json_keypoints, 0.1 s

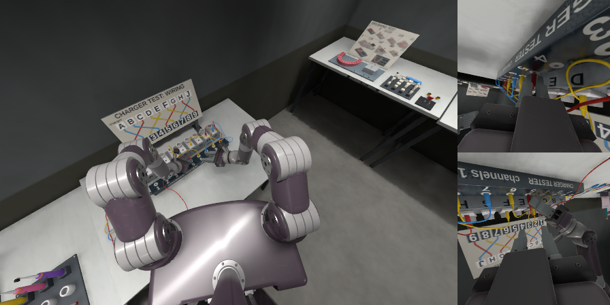R 463 47 155, 37 85 -37, -92 40 0, 32. L 505 160 68, 61 -38 -69, 53 85 0, 11. Base. Camera 8 -11 908, 52 -8 -85, -15 -99 0
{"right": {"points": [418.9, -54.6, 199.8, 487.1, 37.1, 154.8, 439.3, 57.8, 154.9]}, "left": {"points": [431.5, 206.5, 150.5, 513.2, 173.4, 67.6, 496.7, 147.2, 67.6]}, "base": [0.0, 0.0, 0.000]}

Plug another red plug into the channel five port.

{"right": {"points": [420.0, -54.2, 199.6, 488.0, 37.4, 154.4, 440.2, 58.2, 154.6]}, "left": {"points": [430.6, 205.3, 140.1, 508.1, 168.4, 55.6, 497.4, 151.5, 55.6]}, "base": [-0.2, 0.0, 0.000]}
